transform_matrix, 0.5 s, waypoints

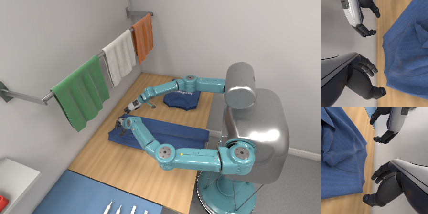R 784 -80 880, 47 -30 -83, 62 78 7, 44, tips 16 17 125, 21 76 125, 4 76 125. L 780 118 880, 46 31 -83, -65 75 -8, 44, tips 15 -18 125, 21 -76 125, 4 -76 125. Base. Camera 264 652 1730, 27 -67 -69, -95 -32 -6
right matrix: -0.626 0.624 0.468 0.784 0.554 0.778 -0.297 -0.080 -0.549 0.073 -0.832 0.880; gripper: 0.044; thumb: 0.016 0.017 0.125; index: 0.021 0.076 0.125; middle: 0.004 0.076 0.125
left matrix: -0.602 -0.655 0.457 0.780 -0.584 0.751 0.307 0.118 -0.545 -0.082 -0.834 0.880; gripper: 0.044; thumb: 0.015 -0.018 0.125; index: 0.021 -0.076 0.125; middle: 0.004 -0.076 0.125
base: 0.000 0.000 0.000

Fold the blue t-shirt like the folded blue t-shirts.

right matrix: -0.628 0.625 0.464 0.786 0.554 0.778 -0.297 -0.080 -0.547 0.070 -0.834 0.877; thumb: 0.016 0.017 0.124; index: 0.021 0.077 0.125; middle: 0.004 0.077 0.126
left matrix: -0.604 -0.655 0.454 0.782 -0.584 0.751 0.308 0.118 -0.543 -0.079 -0.836 0.877; index: 0.021 -0.077 0.125; middle: 0.004 -0.077 0.125
base: 0.040 0.000 -0.006
